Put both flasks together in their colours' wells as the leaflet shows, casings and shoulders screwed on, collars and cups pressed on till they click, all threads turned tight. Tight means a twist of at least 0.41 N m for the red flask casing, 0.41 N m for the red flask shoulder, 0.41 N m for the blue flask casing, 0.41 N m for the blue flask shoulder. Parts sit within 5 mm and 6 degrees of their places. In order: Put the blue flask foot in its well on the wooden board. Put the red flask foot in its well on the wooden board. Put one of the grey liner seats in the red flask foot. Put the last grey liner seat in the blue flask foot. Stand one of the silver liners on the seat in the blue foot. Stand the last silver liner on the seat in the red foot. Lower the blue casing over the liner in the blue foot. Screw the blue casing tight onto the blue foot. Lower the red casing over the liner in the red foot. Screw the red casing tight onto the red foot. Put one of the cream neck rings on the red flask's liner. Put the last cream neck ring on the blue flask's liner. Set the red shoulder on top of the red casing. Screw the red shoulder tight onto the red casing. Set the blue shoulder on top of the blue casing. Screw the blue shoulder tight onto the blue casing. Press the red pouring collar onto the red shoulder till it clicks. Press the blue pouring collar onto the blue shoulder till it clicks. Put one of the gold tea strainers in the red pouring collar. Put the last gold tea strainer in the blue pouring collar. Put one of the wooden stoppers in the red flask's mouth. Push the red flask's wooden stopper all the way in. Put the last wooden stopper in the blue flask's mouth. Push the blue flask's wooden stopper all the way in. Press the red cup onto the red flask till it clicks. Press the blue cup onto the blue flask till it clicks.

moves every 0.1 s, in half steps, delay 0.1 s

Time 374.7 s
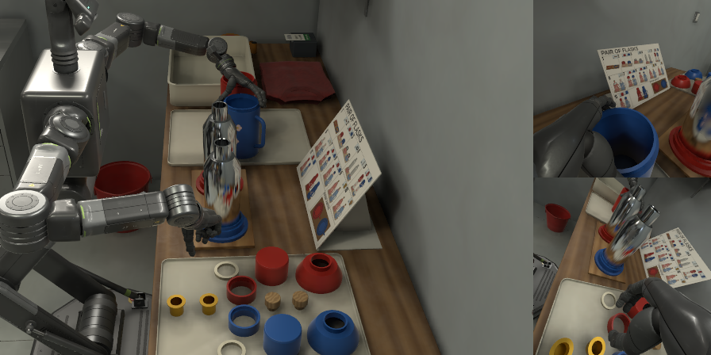C535 R466749533500600500535500594036t515521624i523572625m506572625r490540566l478539560e390693483 L487753716494578438404512526096t515531611i521376612m504375613r487375609l471379588e392704756

Lt500488508i500512509m500512509r500511509l501511510
Lt500494505i500505504m500501500r500506504l501504503
Lt500493503i499504501m500502499
Lt501479507i499511503m500506499
Lt502468509i499518505m500511502r500506502
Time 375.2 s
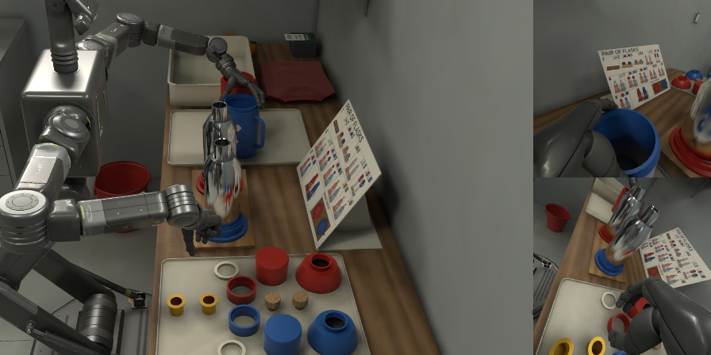C535 R466749533500600500535500594036t515521624i523572625m506572625r490540566l478539560e390693483 L487752717494578438404513525096t515523618i521381616m504380617r487383616l472387596e392704756

Lt501471507i499518505m500511502r500507503
Lt500469505i498523507m500516505l500503503
L500502500500500502500m501516505r501507502l500504504
Lt499471505r501507503
hold
